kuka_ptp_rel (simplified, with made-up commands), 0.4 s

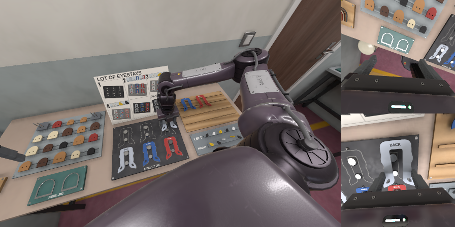R joints 91 49 -109 107 -73 -5 -16, 437 -216 58, 0 0 -100, -28 -96 0, 67. L joints -22 131 22 107 -71 33 129, 446 361 274, 0 0 -100, 0 -100 0, 110. Torso joints 798. Base. Head -31 53. Camera 119 -39 633, 51 -32 -80, -52 -85 0

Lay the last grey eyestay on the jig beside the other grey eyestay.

R: PTP_REL {A1 -1.00, A2 -17.32, A3 1.33, A4 -8.66, A5 -0.16, A6 2.04, A7 9.08}
R: GRIP(55.4)
L: PTP_REL {A1 -0.13, A2 -0.18, A3 -0.06, A4 0.20, A5 0.19, A6 -0.31, A7 0.15}
SET_torso({t1 2.3})
